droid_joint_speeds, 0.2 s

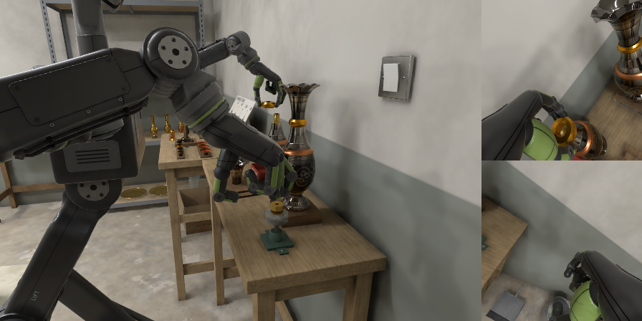R joints 98 116 -77 141 -97 75 -145, 285 -410 241, 0 0 -100, 99 -17 0, 26, tips 17 18 106, 16 76 108, 6 44 74, -10 40 66, -21 39 59. L joints 108 54 -87 105 87 -73 32, 508 193 312, -1 0 -100, -93 38 1, 43, tips 15 -18 124, 23 -74 126, 7 -76 125, -10 -42 56, -22 -42 51. Torso joints 447. Base. Camera 178 -793 429, 22 93 -30, 97 -23 -2

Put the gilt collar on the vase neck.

[0.00, 0.00, 0.00, 0.00, 0.00, 0.00, 0.00, 0.73, 0.000, 0.000, 0.000, 0.000, 0.000, 0.000, 0.000, 0.000, 0.000, 0.000, 0.000, 0.000, 0.000, 0.000, 0.000, -0.11, -0.22, 0.03, -0.74, 0.02, 0.03, -0.42, 0.71, 0.000, 0.000, 0.000, 0.000, 0.000, 0.000, 0.000, 0.000, 0.000, 0.000, 0.000, 0.000, 0.000, 0.000, 0.000, 0.000, 0.000, 0.000, 0.00]
